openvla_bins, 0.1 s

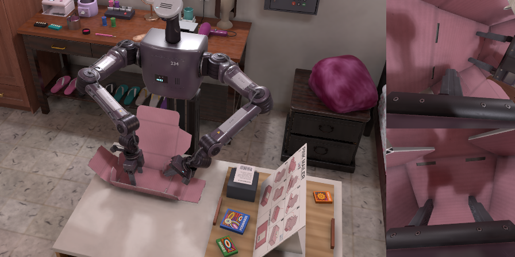R -249 214 2009, 8 79 61, 27 -60 75, 70. L -112 198 1992, -70 33 64, -66 -63 -40, 0. Base. Camera 1450, 1 -78 -63

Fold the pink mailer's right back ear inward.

128 128 128 128 128 128 161 142 137 117 119 133 122 0 128 128 128
